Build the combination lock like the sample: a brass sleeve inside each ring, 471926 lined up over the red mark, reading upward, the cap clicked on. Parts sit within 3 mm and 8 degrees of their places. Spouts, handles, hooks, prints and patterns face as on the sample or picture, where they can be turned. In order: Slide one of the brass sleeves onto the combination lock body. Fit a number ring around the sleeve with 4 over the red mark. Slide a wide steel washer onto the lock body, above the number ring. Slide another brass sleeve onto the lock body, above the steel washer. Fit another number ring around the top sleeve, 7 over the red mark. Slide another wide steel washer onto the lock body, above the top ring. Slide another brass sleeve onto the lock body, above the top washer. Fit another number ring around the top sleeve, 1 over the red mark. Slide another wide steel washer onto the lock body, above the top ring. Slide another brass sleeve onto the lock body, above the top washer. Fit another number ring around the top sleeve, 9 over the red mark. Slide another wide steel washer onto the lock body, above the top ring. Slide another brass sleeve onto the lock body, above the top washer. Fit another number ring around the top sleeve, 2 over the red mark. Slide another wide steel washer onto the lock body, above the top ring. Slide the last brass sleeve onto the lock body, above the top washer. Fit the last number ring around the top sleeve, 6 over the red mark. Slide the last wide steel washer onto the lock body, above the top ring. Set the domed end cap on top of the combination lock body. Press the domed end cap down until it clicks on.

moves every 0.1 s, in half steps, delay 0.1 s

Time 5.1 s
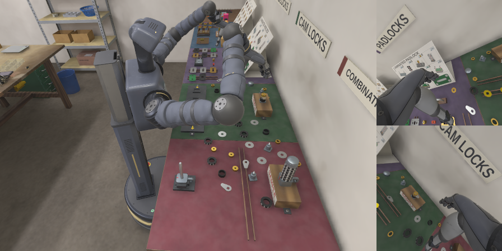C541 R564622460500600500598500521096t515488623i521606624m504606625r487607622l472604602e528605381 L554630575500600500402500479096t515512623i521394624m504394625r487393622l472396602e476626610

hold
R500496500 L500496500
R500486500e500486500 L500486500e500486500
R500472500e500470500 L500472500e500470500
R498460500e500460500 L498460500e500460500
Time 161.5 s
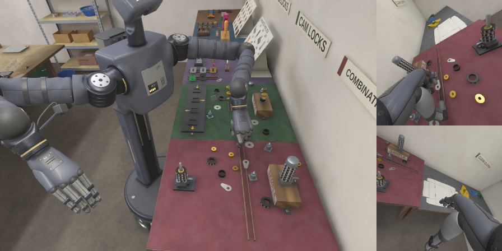C541 R428622327500600500585500447096t515488623i521606624m504606625r487607622l472604602e345585388 L547671412493600499484500599028t516483607i516423608m506456575r490460566l478461560e568618512

L573538546501494502500e493502554
L562538539499494503500e493504545
L545536528
L528530519500498500500
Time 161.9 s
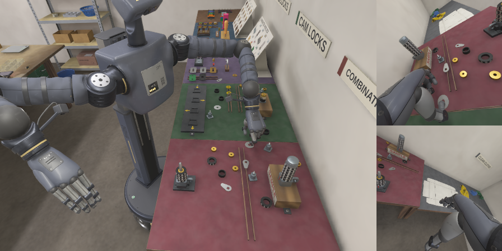C541 R428622327500600500585500447096t515488623i521606624m504606625r487607622l472604602e345585388 L562680422491600498479500598028t516483607i516423608m506456575r490460567l478461560e567619525

L515522510
L506512503
L503504501
hold
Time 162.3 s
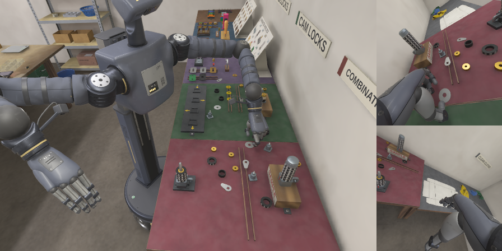C541 R427622327500600500585500447096t515488623i521606624m504606625r487607622l472604602e345585388 L565684424491600498479500598028t516483607i516423608m506456575r490460567l478461560e566621527

hold
hold
L497514499
L497526499
L500528500
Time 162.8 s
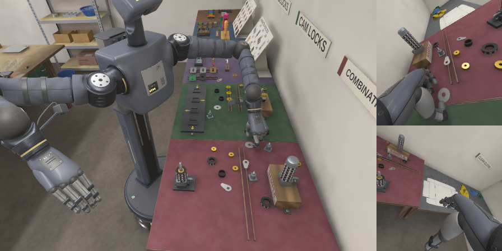C541 R427622327500600500585500447096t515488623i521606624m504606625r487607622l472604602e345585388 L564686424491600498479500598028t516483607i516423608m506456575r490460567l478461560e566621527

L501526502
L500520500
L500514500
L500508500
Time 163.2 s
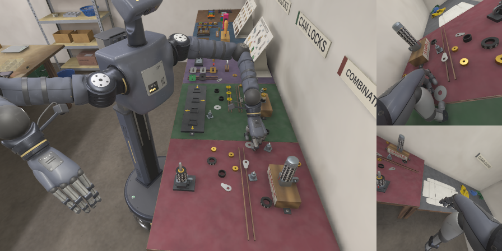C541 R428622327500600500585500447096t515488623i521606624m504606625r487607622l472604602e345585388 L565691424491600498479500598028t516483607i516423608m506456575r490460567l478461560e565624526

hold
hold
Lt501494500i501505500
hold
Li501505500
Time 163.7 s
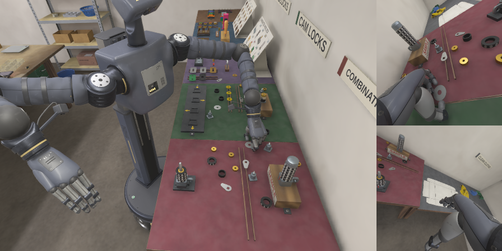C541 R427622327500600500585500447096t515488623i521606624m504606625r487607622l472604602e345585388 L565691424491600498479500598024t516480607i517426608m506456575r490460567l478461560e565624526

Li500505500
Li500505500
Lt500502499i500502499m500500499r500500499l500500499
Lt500498498i501504498m500500497r500500498l500500498
Lt500496498i501504498r500500497l501500497
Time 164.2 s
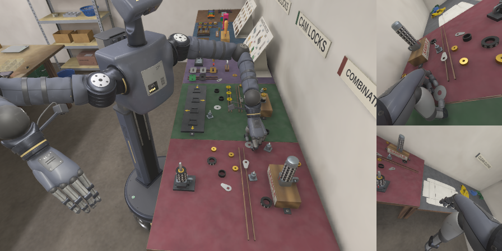C541 R427622327500600500585500447096t515488623i521606624m504606625r487607622l472604602e345585388 L565691423491600498479500598021t517479607i517430608m506456575r490460566l478461560e565624526

Lt500493498i501506498m500500497r500500497
Li501507498m500500497r500500497l501499497
Lt500493498i501508498m500500497r500500497
Lt500492498i501509497m500500497r500500497l500500498
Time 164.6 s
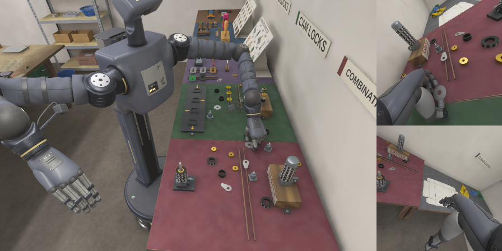C541 R427622327500600500585500447096t515488623i521606624m504606625r487607622l472604602e345585388 L565692424491600498479500598021t517478607i517429608m506456571r490460563l479461556e565624526

Lm500500497r500500497l500500498
L500496500
L500490500m500500497r500499497l500499498
L500478500
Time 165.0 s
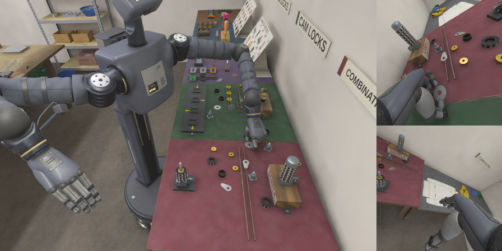C541 R427622327500600500585500447096t515488623i521606624m504606625r487607622l472604602e345585388 L564691424491600498479500598021t517479607i517429608m506456567r490460559l479460554e565624526

L497466499m500500497l500499498
L483454489m500499498r500499499
L462446477
L444442465e509480467
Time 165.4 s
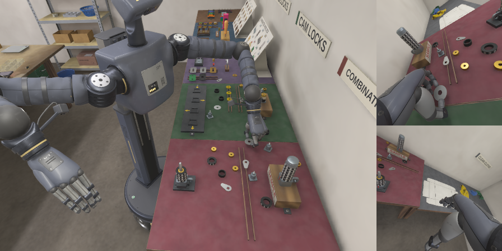C541 R428622327500600500585500447096t515488623i521606624m504606625r487607622l472604602e345585388 L563684423491600498479500598021t517479607i517430608m506456564r490459557l478459552e566622526

L429444454r499499499l500499499e510480449
L421450448e509486438
L416458446e505492426
L415464444e501494419
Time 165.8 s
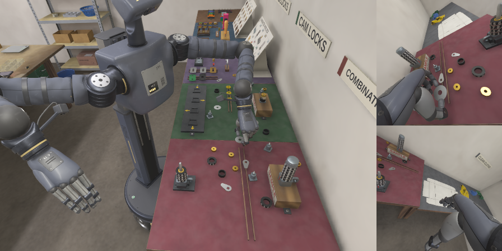C541 R427622327500600500585500447096t515488623i521606624m504606625r487607622l472604602e345585388 L548672413491600498479500598021t517479607i517430608m506455563r490458556l478458551e568618516

L413466445e497496415
L413466445e492490411
L413466445
L415466444
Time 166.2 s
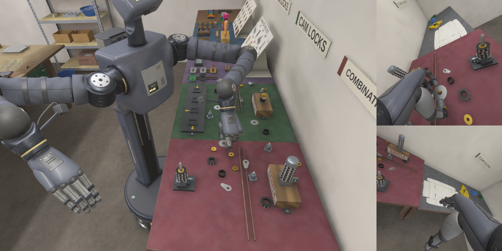C541 R428622327500600500585500447096t515488623i521606624m504606625r487607622l472604602e345585388 L529664401491600498479500598021t517479607i517430608m506455563r490458556l478458551e567617497

L415466444499500503500
L413466445
L413466445e458476407
L418466447e455470415
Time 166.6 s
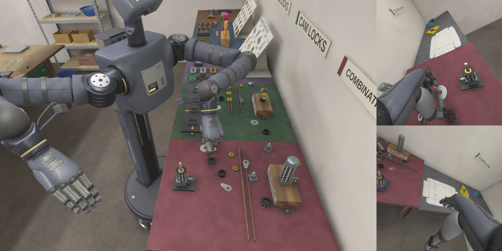C541 R428622327500600500585500447096t515488623i521606624m504606625r487607622l472604602e345585388 L509657388490600498479500598021t517479607i517430608m506455563r490458556l478458551e561614476

L424470453
L438474461
L455480472
L470488482
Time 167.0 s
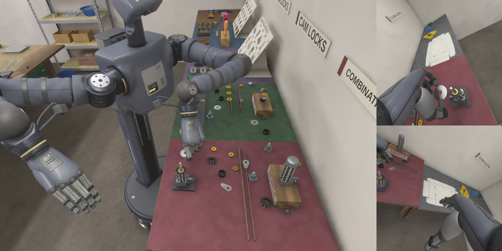C541 R427622327500600500585500447096t515488623i521606624m504606625r487607622l472604602e345585388 L493650378490600498479500598021t517479607i517430608m506455563r490458556l478458551e551609459

L483494489
L493496495
hold
hold
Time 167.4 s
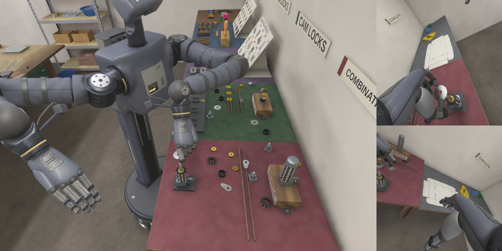C541 R427622327500600500585500447096t515488623i521606624m504606625r487607622l472604602e345585388 L488648375490600498479500598021t517479607i517430608m506455563r490458556l478458551e547608455

hold
L501516502
L503532501
L503540501
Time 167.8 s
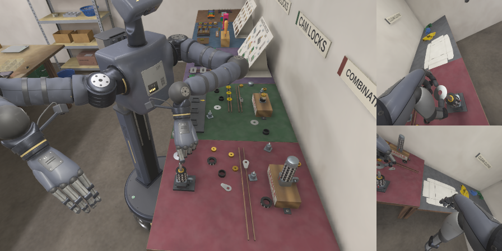C541 R427622327500600500585500447096t515488623i521606624m504606625r487607622l472604602e345585388 L488651375490600498479500598021t517479607i517430608m506455563r490458556l478458551e548609455

L500538500
L500532500
L500522500
L500514500
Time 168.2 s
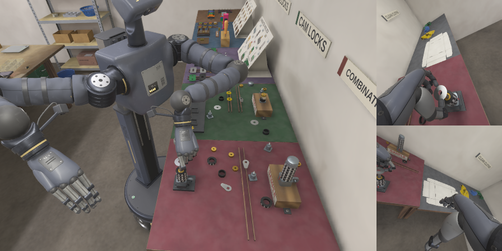C541 R427622327500600500585500447096t515488623i521606624m504606625r487607622l472604602e345585388 L488658375490600498479500598021t517479607i517430608m506455563r490458556l478458551e548614455

L500512500
L501510502
L501512502
L500520500e501504502
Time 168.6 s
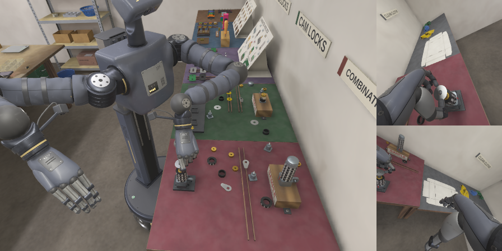C541 R427622327500600500585500447096t515488623i521606624m504606625r487607622l472604602e345585388 L488661375490600498479500598021t517478607i517430608m506455563r490458556l478458551e548616455

L500530500
L500530500
L500526500
L501518502
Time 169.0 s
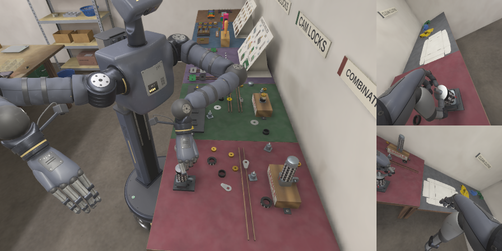C541 R427622327500600500585500447096t515488623i521606624m504606625r487607622l472604602e345585388 L488667375490600498479500598021t516478607i517430608m506455563r490458556l478458551e547618456

L501510502
hold
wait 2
L498498501t500496499i501504499
L498496501t500500499i500501500
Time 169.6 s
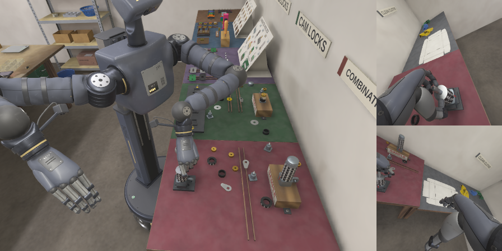C541 R427622327500600500585500447096t515488623i521606624m504606625r487607622l472604602e345585388 L488669375490600498479500598021t516478607i517430608m506455563r490458556l478458551e547620456

L500492500t500502500i500498500
L500488500t500503500i500497500
L500478500t499505501i499494500m500500501r500500501l500500501
L500468500i499495500m500501505r500500503l500502504
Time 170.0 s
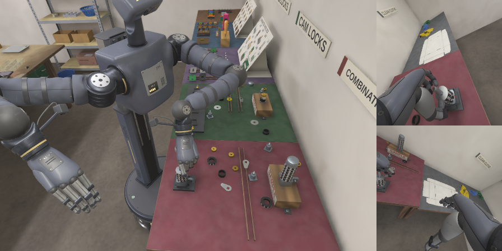C541 R427622327500600500585500447096t515488623i521606624m504606625r487607622l472604602e345585388 L488667375490600498479500598023t516480607i517428608m506455563r490458556l478458551e547619456

L500454500t500502500m500502507r500501504l501503504
L500444500m500501507r500502507l501501503
L501450502m500500506l501502503e501468497
L500462500r500499503l501501503e502474499
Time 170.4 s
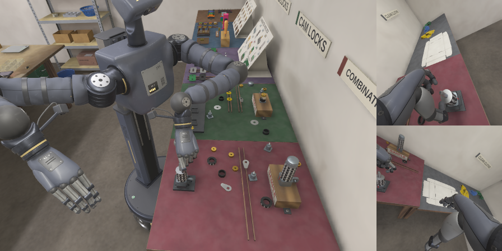C541 R427622327500600500585500447096t515488623i521606624m504606625r487607622l472604602e345585388 L488658375490600498479500598028t516484607i516423608m506457570r490459561l478460555e548614455

L500480500r500500502e498484496
Lr500500502l501500502
Ll500500502
hold
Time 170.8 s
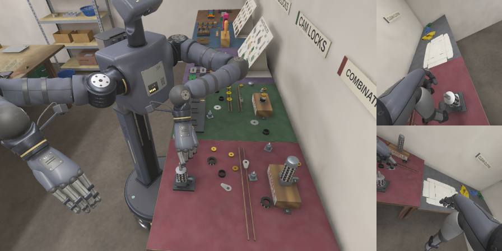C541 R427622327500600500585500447096t515488623i521606624m504606625r487607622l472604602e345585388 L488653375490600498479500598028t516483607i516423608m506457574r490460565l479462558e548610455

hold
Lt501502503i500496505m500500504
Lt502509512i501487514m499495523
Lt501518516i503478516m499472544
Lt498524511i505479509m500448543
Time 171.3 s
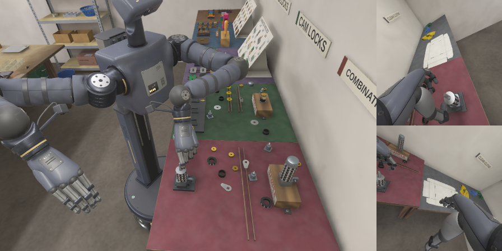C541 R427622327500600500585500447096t515488623i521606624m504606625r487607622l472604602e345585388 L488653375490600498479500598040t518489616i516413619m505455590r490460566l478462559e548610455

Lt499518504i506490503m501446525
L501498502t499510500i505494500m501467506
Lt499504499m501484500
hold
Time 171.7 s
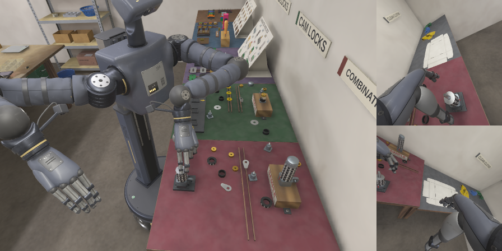C541 R427622327500600500585500447096t515488623i521606624m504606625r487607622l472604602e345585388 L488653375490600498479500598096t516511623i523395625m506399625r490460566l478462559e548610455

L500500500
hold
hold
L507486508500498500500t500486502i500508501m500508500
L515472519t500482502i500512501m500512500
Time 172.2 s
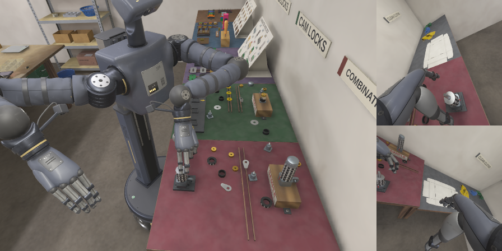C541 R427622327500600500585500447096t515488623i521606624m504606625r487607622l472604602e345585388 L488653375490600498479500598096t515512623i524396625m506394625r490460566l478462559e548610455

L529478541500496500500t500484501m500512500
L544494560500494500500t500488500i500504498m500512500
L557502574501494497500t500487500i500506499m500512500
L561504581501494497500t500486500i500510500m500512500e549500580
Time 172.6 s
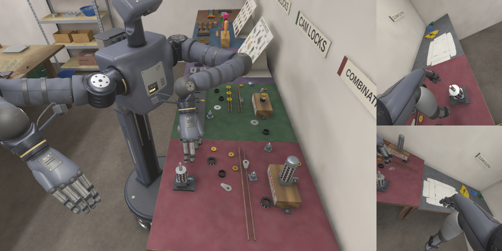C541 R427622327500600500585500447096t515488623i521606624m504606625r487607622l472604602e345585388 L494649383491600497476500597070t515493624i523408626m506408625r490460566l478462559e554609463

L561506583502492499500t500488500i500511500m500512500e546500589
L561506583502492499500t500492500i500511500m500512500e539502592
L561506583502492499500t500498500i500511500m500507500e535502597
Re500504500 L561506583502492499500t500498500i500505500m500505500e529502603
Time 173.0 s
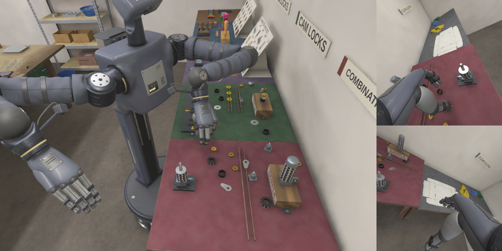C541 R427622327500600500585500447096t515488623i521606624m504606625r487607622l472604602e345584388 L508650401492600497470500595041t515478625i523421626m506424625r490460566l478462559e564609482

L561504581502494499500i500506500m500503500e519502606
L562504580502494499500t500491498i500505499m500505499r500500499e513498614
L561508583502492499500t500499500i500503500m500501500r500500501
L561506583501492497500
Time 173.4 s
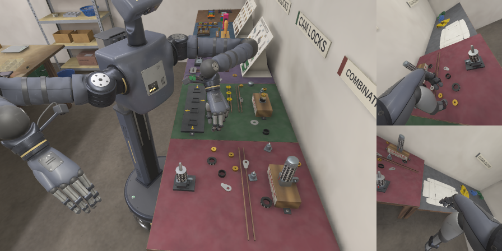C541 R428622327500600500585500447096t515488623i521606624m504606625r487607622l472604602e345584388 L522651419493600497465500594030t515475624i523430625m506430625r490460566l478462559e569610507

L561506583501492497500
L561506581502492499500
L561506581502494499500t500501500
L563504582502494499500
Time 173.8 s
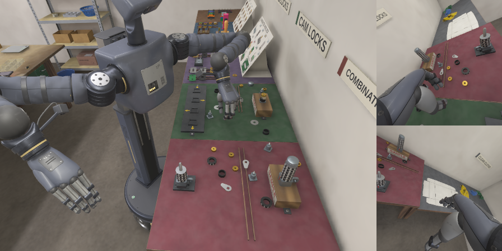C541 R428622327500600500585500447096t515488623i521606624m504606625r487607622l472604602e345584388 L536653438494600497459500591030t515475625i523430626m506430625r490460567l478462559e565610534

L561506583502492499500
L561506583502492499500r500500499
L561506581502492499500
L561506581502492499500
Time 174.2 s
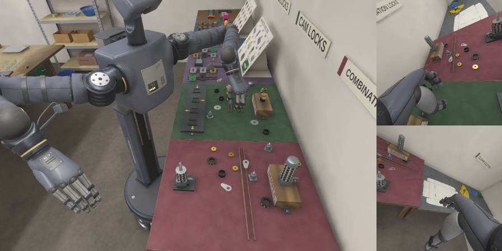C541 R427622327500600500585500447096t515488623i521606624m504606625r487607622l472604602e345584388 L550654456495600498454500589031t515476624i523430626m506430625r490460566l478462559e553608559

L563504582501492497500e429492571
L563504582501492497500e433494560
L561506583502492499500e438492550
L561506583502492499500e444492540
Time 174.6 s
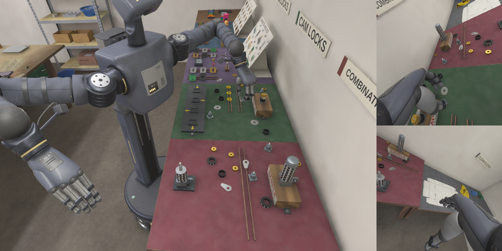C541 R427622327500600500585500447096t515488623i521606624m504606625r487607622l472604602e345585388 L564655474497600498449500586031t515476624i523430626m506430625r490460566l478462559e537606575

L563506582502492499500
L562506580502494499500
L561506581502494499500
L561506583501492497500
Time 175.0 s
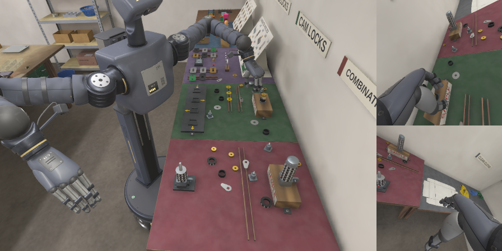C541 R427622327500600500585500447096t515488623i521606624m504606625r487607622l472604602e345585388 L578656493497600498444500583031t515476624i523430626m506430625r490460566l478462559e526604583

L561510583501492497500e480500509
L562516580502492499500e488506507
L560526576502492499500
L557538574502494499500
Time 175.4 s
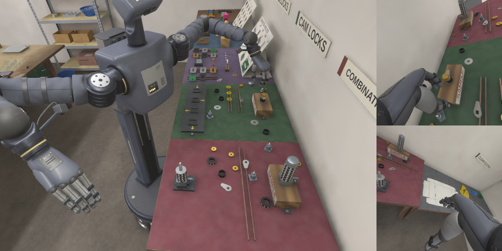C541 R427622327500600500585500447096t515488623i521606624m504606625r487607622l472604602e345585388 L591659511499600499439500579031t515476624i523430626m506430625r490460566l478462559e521604585

L555544575502494499500
L553546571501492497500
L548548563501494497500
L541548553502494499500
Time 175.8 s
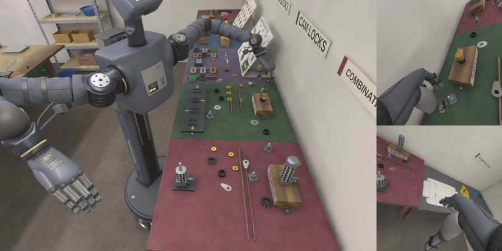C541 R427622327500600500585500447096t515488623i521606624m504606625r487607622l472604602e345585388 L604668528499600499435500576031t515476624i523430626m506430625r490460566l478462559e522604585

L529544536
L517536523
L509524511
L503514505
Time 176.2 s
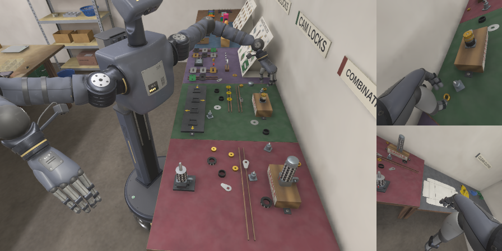C541 R428622327500600500585500447096t515488623i521606624m504606625r487607622l472604602e345585388 L611678536499600500433500574031t515476624i523430626m506430625r490460566l478462559e526606583

hold
hold
hold
hold
L499512498
